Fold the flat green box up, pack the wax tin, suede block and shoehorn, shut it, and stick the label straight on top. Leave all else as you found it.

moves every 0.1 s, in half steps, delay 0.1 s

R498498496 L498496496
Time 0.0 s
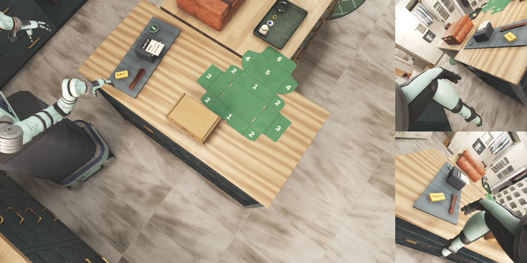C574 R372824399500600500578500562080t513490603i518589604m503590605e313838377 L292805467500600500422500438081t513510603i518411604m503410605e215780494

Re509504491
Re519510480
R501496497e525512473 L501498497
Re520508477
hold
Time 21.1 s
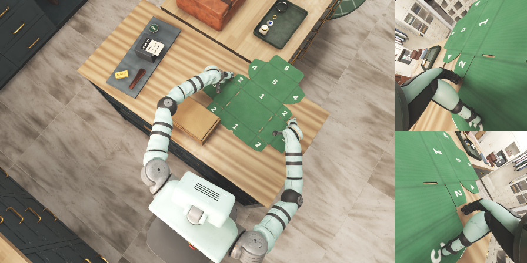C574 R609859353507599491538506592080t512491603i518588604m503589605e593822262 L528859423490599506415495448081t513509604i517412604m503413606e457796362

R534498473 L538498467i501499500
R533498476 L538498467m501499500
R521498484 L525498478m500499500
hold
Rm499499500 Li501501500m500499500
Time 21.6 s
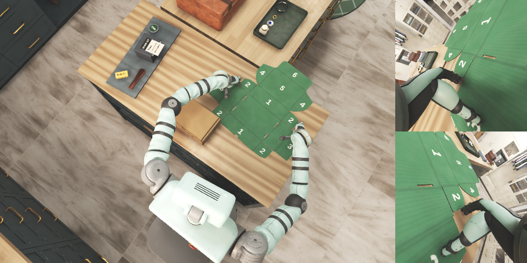C574 R617859348507599491538506592080t512491603i518588604m504589605e597822257 L536859417490599506415494448081t513509604i518411604m504412605e462795362

Li501502500
L498498496i501503501m500498500
Li500504501
Li500505501
R499500498 Li500505501m500498500
Li500500501
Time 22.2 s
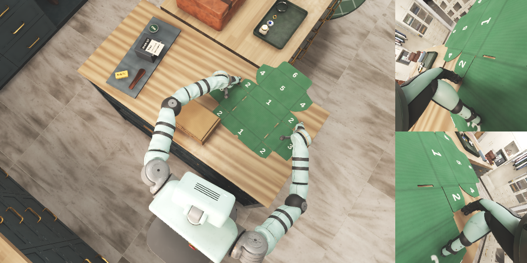C574 R617859348507599491538506592080t512491603i517588604m503589605e597822257 L536859416490599506415494448081t513509604i518416605m504412605e462795362

Li500497500
Li500496499
Ri501501499 Li500496498
Ri501500500m501500501
R499498498i501498500 Li500495498
Ri501497501 Li500494498m499500500
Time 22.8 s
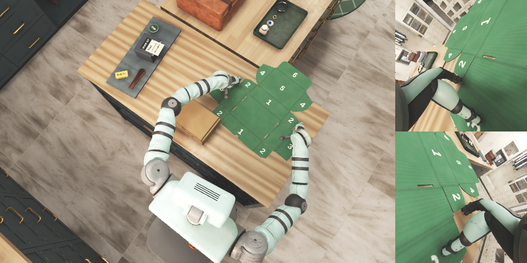C574 R617859348507599491538506592080t512491603i518588604m503588606e597822257 L536859416490599506415494448081t513509604i517416606m504411605e462795362

Li501493498
Ri500501501
Li501495498
Ri500503499
Ri500503499m500501499 Li501498499
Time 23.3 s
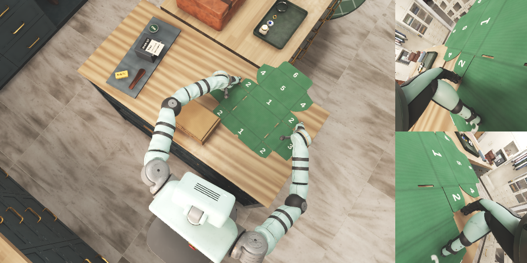C574 R617859348507599491538506592080t512491603i517586605m504588606e597822257 L536859416490599506415494448081t513509604i517410604m503411605e462795362

Lm500501500
R506500493 L507498490i501500500
R522498481i501502499 L523498478
R535498471 L536498468i501501500
R540498466m500499501 L541496464i501502500
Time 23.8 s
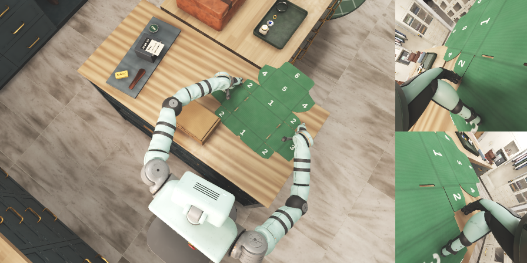C574 R620859346507599491538506592080t512491603i517588604m504590605e598822256 L539859414490599506415494448081t513509604i517410604m503411605e463795362

R540498466i501500500 L540496462i501503500
R537498466i501498500 L536498459500500500500i501503501e531492495
R534498463499498498500i501497501 L532498459i501504502
R527498459i501496501 L526498455i502505502
R521498455498500501500i500498501m499498500 L520498451i501507502
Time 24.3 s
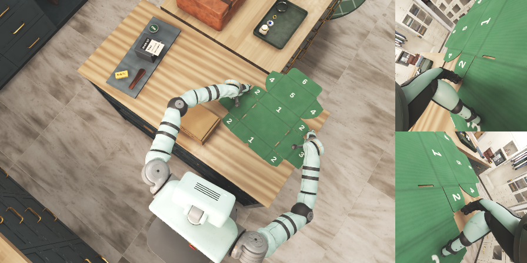C574 R631859335508599491537505593080t512491603i518586605m504589605e604823246 L550859403490599506415494447081t513509604i517416605m503411605e470792360

R515498451i500500501 L512498449
R510498449i500502500 L506498447500498500500i501505501
R508500450500498500500i500502499 L505498447
R508498450i500501499m500501500 L503498448
R505498449i500503499 L503498448i501503501
